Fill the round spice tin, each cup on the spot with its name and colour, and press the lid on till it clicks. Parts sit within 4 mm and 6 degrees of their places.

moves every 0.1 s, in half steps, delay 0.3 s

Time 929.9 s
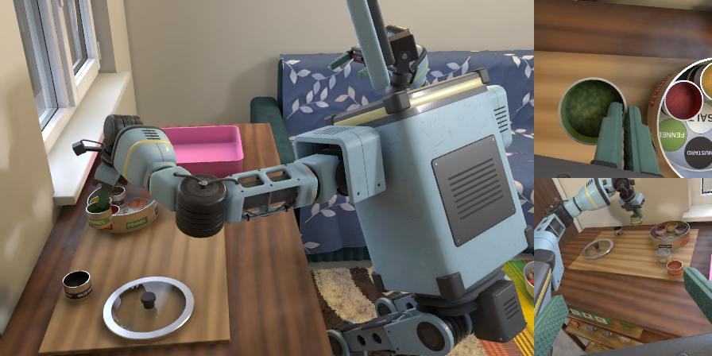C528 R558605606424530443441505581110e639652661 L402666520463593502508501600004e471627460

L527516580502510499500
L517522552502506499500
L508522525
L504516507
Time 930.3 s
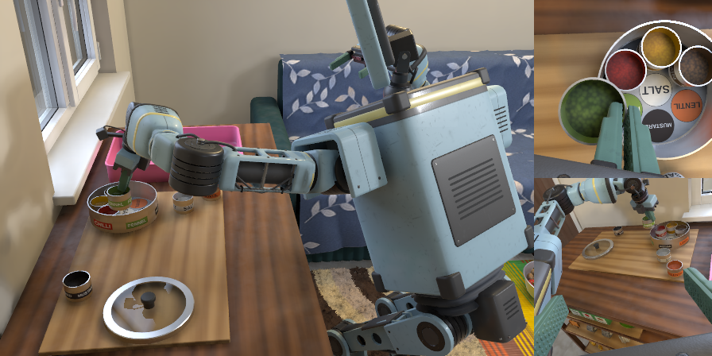C528 R558605606424530443441505581110e639652661 L409667540464593506518501598004e468612471

L501506502
hold
hold
L501508502
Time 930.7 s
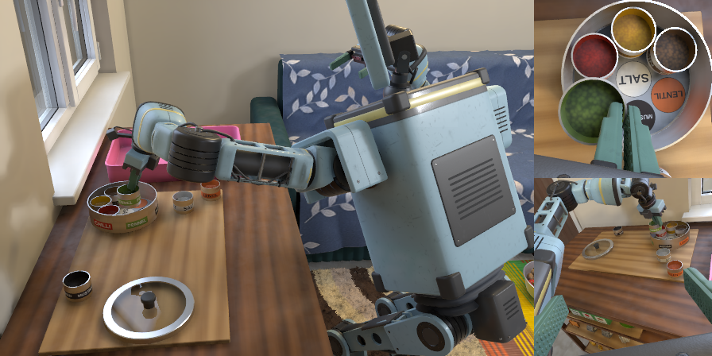C528 R558605606424530443441505581110e639652661 L411671547464593507520500598004e467610476

L503520505
L502536504
L501546502
L500550500
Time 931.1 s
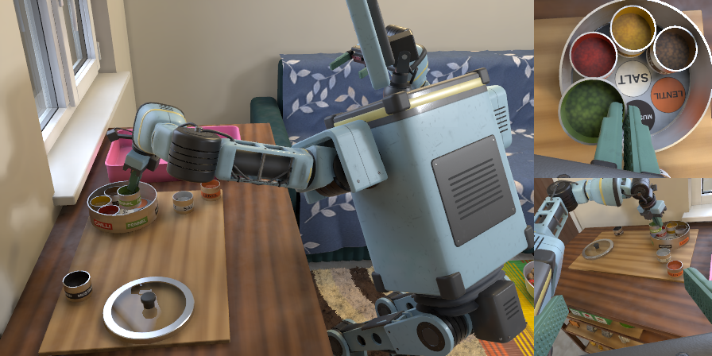C528 R558605606424530443441505581110e639652661 L411673548464593508520500598004e466610476

L500548500
L500536500
L500524500
L500514500
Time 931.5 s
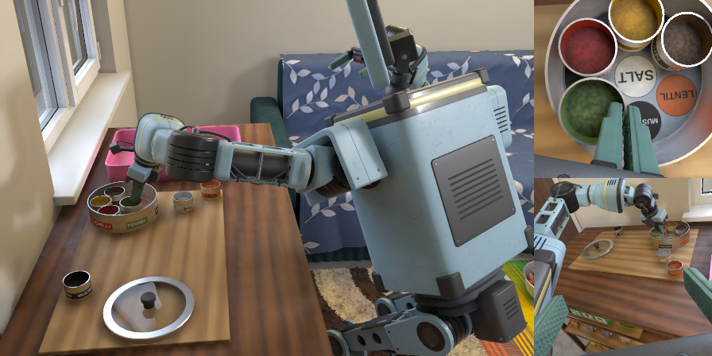C528 R558605606424530443441505581110e639652661 L412683548464593507520500598004e465611478

L500508500500500500510
L500504500500500500507
hold
hold
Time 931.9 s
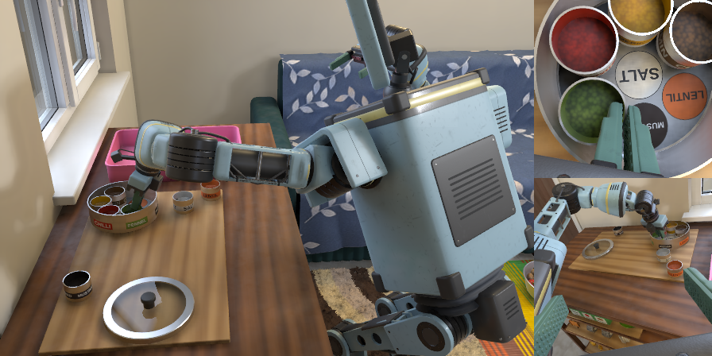C528 R558605606424530443441505581110e639652661 L412687548464593508520500598005e465613479

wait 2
L500480500
L500460496
L495440478500498500500
L490432454500496500503
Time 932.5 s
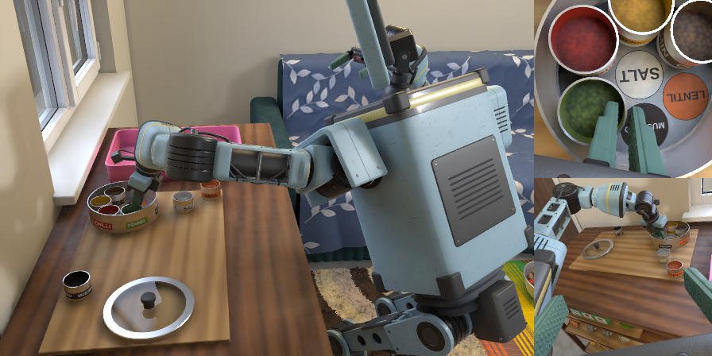C528 R558605606424530443441505581110e639652661 L412688548464593507520500598011e465613479

L482446424500492500500
L477470402500488500500
L473490390500484500500
L473498390498484501503
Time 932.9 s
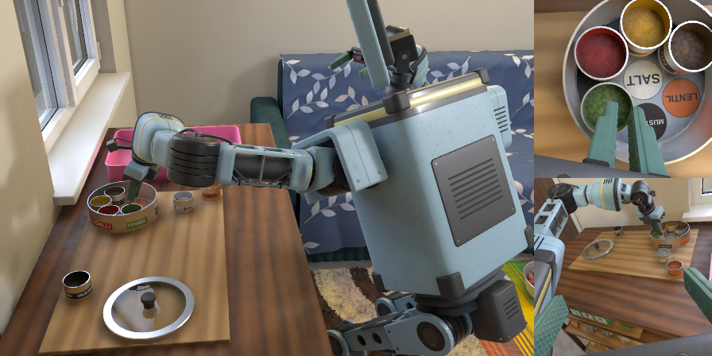C528 R558605607424530443441506581110e639652661 L411676543464593507519500598014e467613473

L475502389498484501500e519612463
L475502389498484501500e523600475
L475502385497482499500
L474500388500482500503
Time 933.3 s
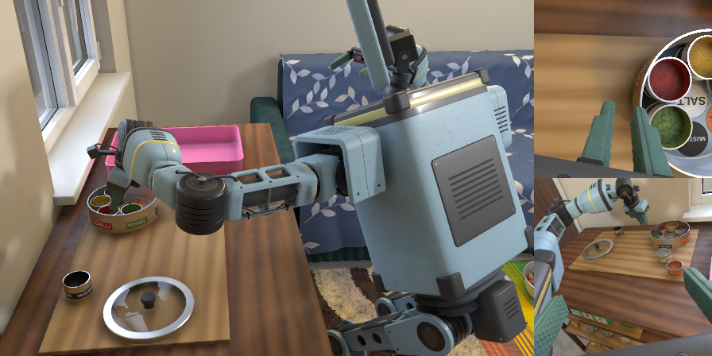C528 R558605606424530443441505581110e639652661 L406672522464593504509499600017e471631459

L474502388498482501500
L476508391498484501500
L479524405498486501500
L482542424498488501500
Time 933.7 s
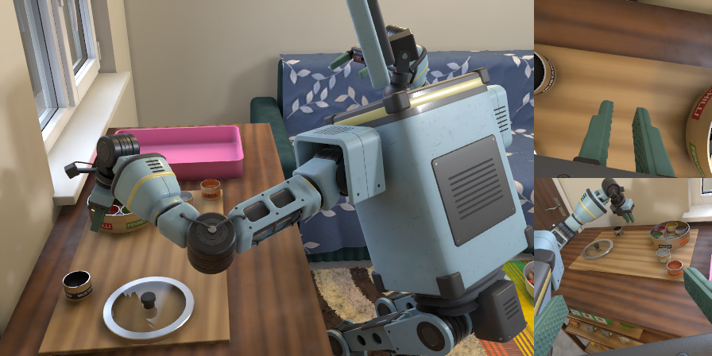C528 R558605606424530443441505581110e639652661 L400672499464593500497499600020e476649454

L489546456
L496538484498496501500
L499522498
hold
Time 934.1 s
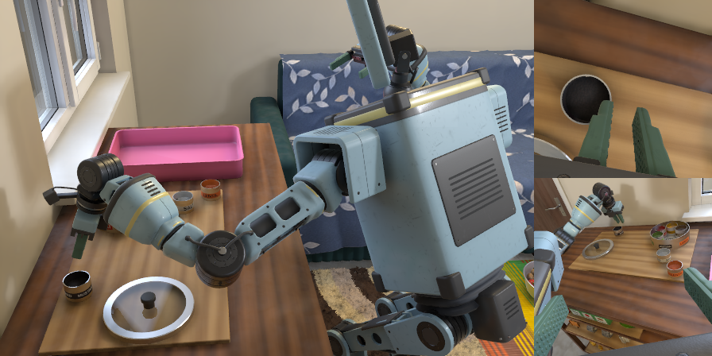C528 R558605606424530443441505581110e639652661 L396677479464593496487499599020e480657452

hold
hold
L500512500
L500524500
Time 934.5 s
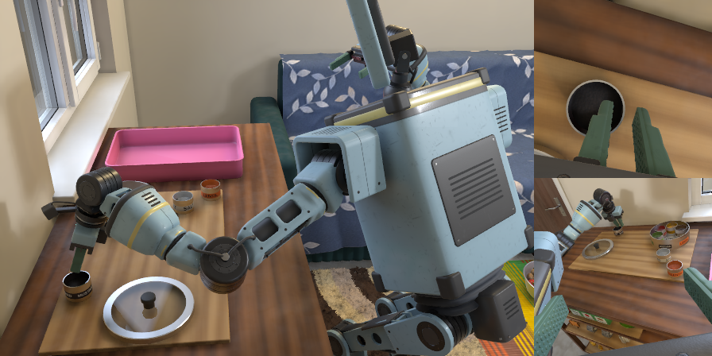C528 R558605606424530443441505581110e639652661 L396683477464593495486500599020e482659452

L500526500
L500520500
L500514500
L500508500
L500504500
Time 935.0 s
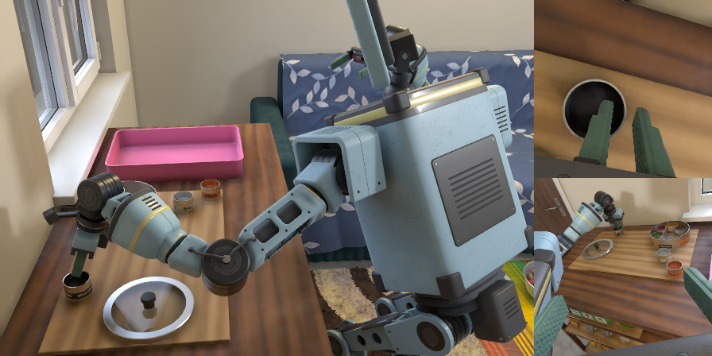C528 R558605606424530443441505581110e639652661 L396686477464593495486500599020e482661451

hold
L500500500500500500480
hold
hold
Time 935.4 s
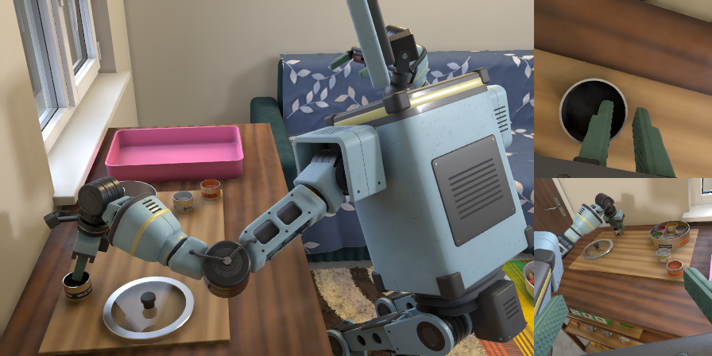C528 R558605606424530443441505581110e639652661 L396689477464593495486500599020e483661451

hold
hold
hold
L501480502
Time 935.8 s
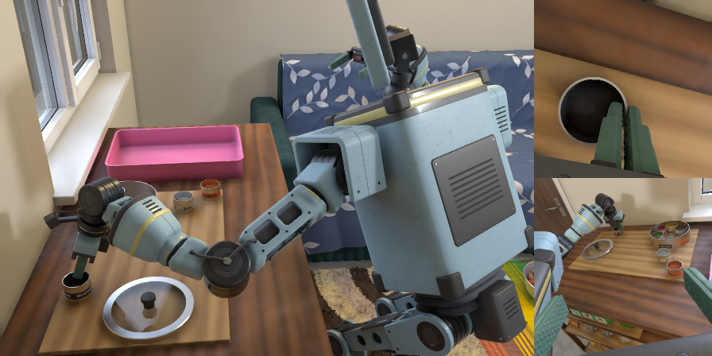C528 R558605606424530443441505581110e639652661 L396689477464593495486500599004e483662451

L502460508
L506438526
L513428547499500498500
L518432570
L521448586500502500500
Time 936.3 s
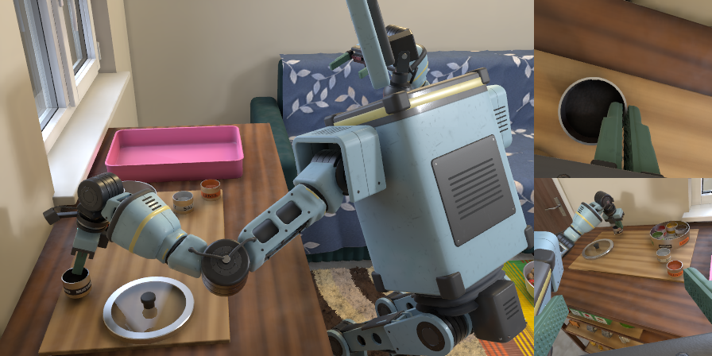C528 R558605606424530443441505581110e639652661 L396685478464593495486500599004e482660452

L523464598
L524474604
L525482606501502497500
L525490606
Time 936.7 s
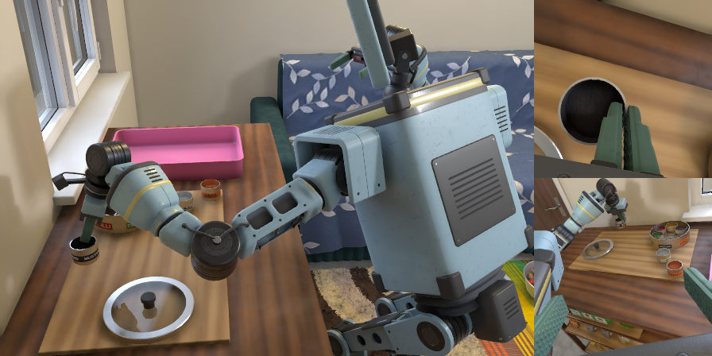C528 R558605606424530443441505581110e639652661 L399671491464593495486500599004e477650454

L525496606500502500500
L526500608
L526500608502502499500e483408567
L526502608
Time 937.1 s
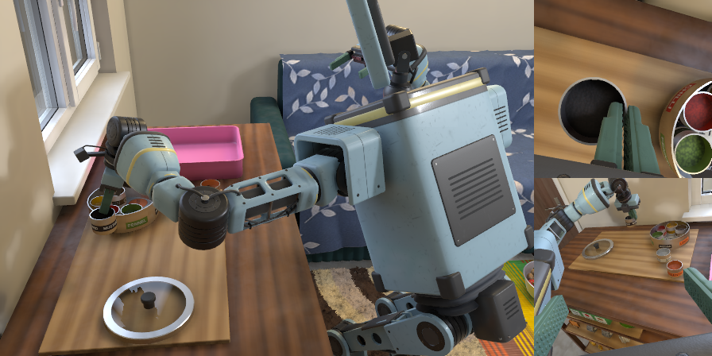C528 R558605606424530443441505581110e639652661 L404667514464593495487501599004e472631458

L524502609502504499500
L524502609
L526508604
L522514592
